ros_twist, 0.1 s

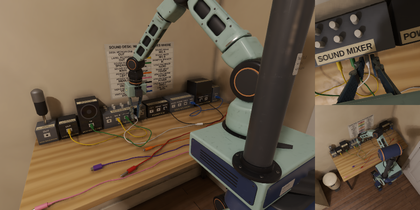R 567 156 57, 17 1 -98, 1 -100 -1, 21. Base. Camera -237 444 437, 82 -43 -36, -47 -88 -2

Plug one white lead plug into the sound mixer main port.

twist: {linear: {x: 0.000, y: 0.000, z: 0.000}, angular: {x: 0.00, y: 0.00, z: 0.00}}
gripper: {position: 0.000}
cmd_vel: {linear: {x: 0.000, y: 0.000}, angular: {z: 0.00}}
